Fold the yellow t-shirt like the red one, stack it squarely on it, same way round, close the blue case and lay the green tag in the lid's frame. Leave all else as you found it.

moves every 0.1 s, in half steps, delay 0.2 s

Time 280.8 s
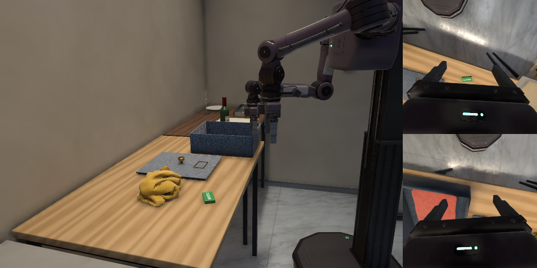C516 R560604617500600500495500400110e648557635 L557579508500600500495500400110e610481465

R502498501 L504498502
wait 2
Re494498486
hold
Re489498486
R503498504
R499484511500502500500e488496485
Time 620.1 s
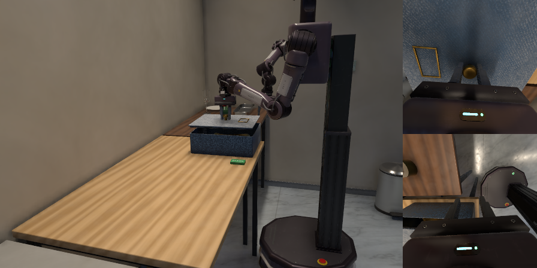C516 R589605704487599505594514470045e628505761 L529597662500600500405500531031e587572598

L505504503
L505504503
L504504500
L503502499
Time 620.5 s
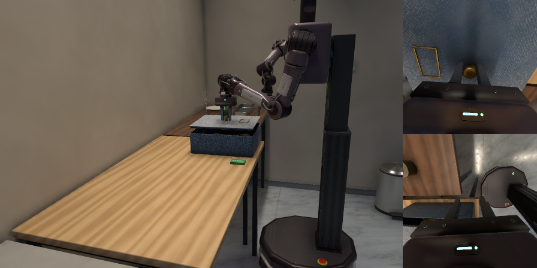C516 R589605704487599505594514470045e628506761 L530599663500600500405500531031e587572598

L503502499
L503504499
L504504497
hold
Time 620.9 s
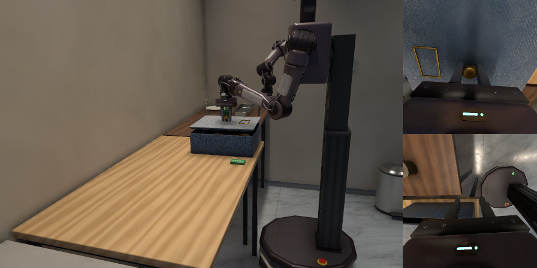C516 R589605704487599505594514470045e628506761 L530600663500600500405500531031e587572598

hold
hold
L501500498
L501504498
L501506498
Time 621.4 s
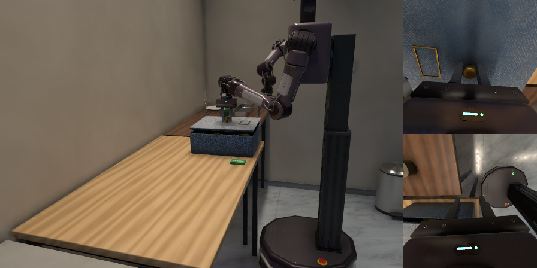C516 R589605704487599505594514470045e628506761 L530601663500600500405500531031e588572598

L499508497
L499508497
L501506498500502500500
L501506498
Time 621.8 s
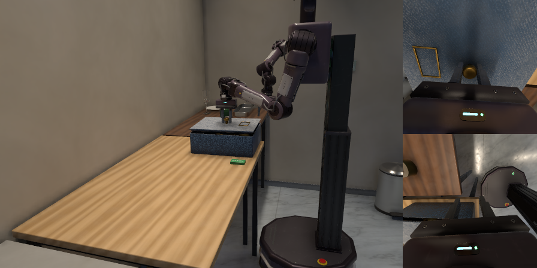C516 R589605704487599505594514470045e628506761 L530603664500600500405500531031e588572598

L501506498
L502504496
L502504496
L502504496
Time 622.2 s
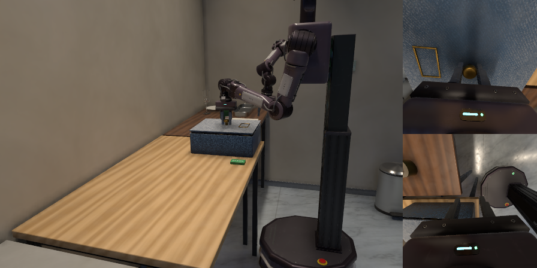C516 R589605704487599505594514470045e628506761 L530605664500600500405500532031e588572597

L501504498
L501504498
L501504498
L502502496
